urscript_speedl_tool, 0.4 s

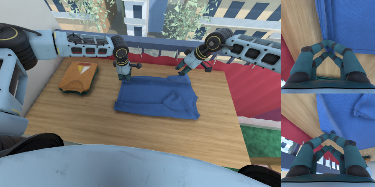R 211 457 409, -28 93 22, -62 0 -78, 0, tips 19 -6 132, 19 9 132, -19 5 132, -19 -5 132. L -83 518 407, 2 99 11, -14 11 -98, 0, tips 19 3 131, 19 -6 131, -19 -7 133, -19 8 132. Base. Head 8 60. Camera 561, 0 87 50, 100 0 0

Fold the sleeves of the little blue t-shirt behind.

speedl(in_tool([0.011, 0.056, -0.043, -0.16, 0.10, -0.48]), a=5) # right
rq_move(255) # right
set_thumb([0.000, 0.002, -0.001]) # right
set_index([0.000, -0.001, -0.004]) # right
set_middle([0.000, -0.002, -0.002]) # right
set_ring([0.000, 0.003, -0.002]) # right
speedl(in_tool([0.001, 0.020, -0.008, 0.10, 0.00, 0.00]), a=5) # left
rq_move(255) # left
set_thumb([0.000, 0.000, 0.000]) # left
set_index([0.000, 0.000, 0.000]) # left
set_middle([0.000, 0.000, 0.000]) # left
set_ring([0.000, 0.000, 0.000]) # left
set_base([0.000, 0.000, 0.000])
set_head([0.00, 0.00])
